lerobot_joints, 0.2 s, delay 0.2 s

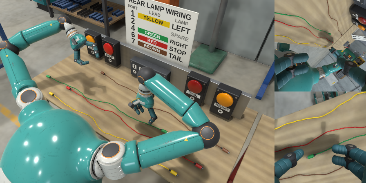R joints 116 75 -52 128 118 -104 10, 361 -174 146, -3 0 -100, 27 96 -1, 52, tips 0 -41 141, 12 28 131, -12 28 131. L joints 127 101 -77 105 -23 78 -21, 424 196 262, -10 -79 -61, 59 -54 60, 53, tips 0 41 141, 12 -29 131, -12 -29 131. Torso joints 369. Base. Camera -180 -530 930, 58 42 -69, 59 -81 0
{"right_j1.pos": 115.9, "right_j2.pos": 75.4, "right_j3.pos": -51.9, "right_j4.pos": 127.7, "right_j5.pos": 118.3, "right_j6.pos": -104.2, "right_j7.pos": 10.5, "right_grip.pos": 42, "right_thumb_x.pos": 0.0, "right_thumb_y.pos": -41.1, "right_thumb_z.pos": 140.8, "right_index_x.pos": 11.5, "right_index_y.pos": 28.3, "right_index_z.pos": 130.9, "right_middle_x.pos": -11.5, "right_middle_y.pos": 28.3, "right_middle_z.pos": 130.9, "left_j1.pos": 127.5, "left_j2.pos": 100.5, "left_j3.pos": -77.2, "left_j4.pos": 104.6, "left_j5.pos": -23.0, "left_j6.pos": 77.6, "left_j7.pos": -20.9, "left_grip.pos": 42, "left_thumb_x.pos": 0.0, "left_thumb_y.pos": 41.2, "left_thumb_z.pos": 140.8, "left_index_x.pos": 11.5, "left_index_y.pos": -28.6, "left_index_z.pos": 130.9, "left_middle_x.pos": -11.5, "left_middle_y.pos": -28.6, "left_middle_z.pos": 130.9, "t1.pos": 369.2, "forward.pos": 0.0, "left.pos": 0.0, "turn_left.pos": 0.0}

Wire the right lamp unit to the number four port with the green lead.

{"right_j1.pos": 116.9, "right_j2.pos": 73.8, "right_j3.pos": -54.0, "right_j4.pos": 125.0, "right_j5.pos": 117.3, "right_j6.pos": -105.0, "right_j7.pos": 17.7, "right_grip.pos": 25, "right_thumb_x.pos": 0.0, "right_thumb_y.pos": -27.7, "right_thumb_z.pos": 129.8, "right_index_x.pos": 11.5, "right_index_y.pos": 21.1, "right_index_z.pos": 130.7, "right_middle_x.pos": -11.5, "right_middle_y.pos": 21.1, "right_middle_z.pos": 130.7, "left_j1.pos": 118.6, "left_j2.pos": 113.2, "left_j3.pos": -83.1, "left_j4.pos": 108.4, "left_j5.pos": -10.6, "left_j6.pos": 65.3, "left_j7.pos": -25.6, "left_grip.pos": 25, "left_thumb_x.pos": 0.0, "left_thumb_y.pos": 27.9, "left_thumb_z.pos": 129.0, "left_index_x.pos": 11.5, "left_index_y.pos": -20.8, "left_index_z.pos": 130.5, "left_middle_x.pos": -11.5, "left_middle_y.pos": -20.9, "left_middle_z.pos": 130.5, "t1.pos": 368.6, "forward.pos": 0.0, "left.pos": -0.1, "turn_left.pos": 0.0}
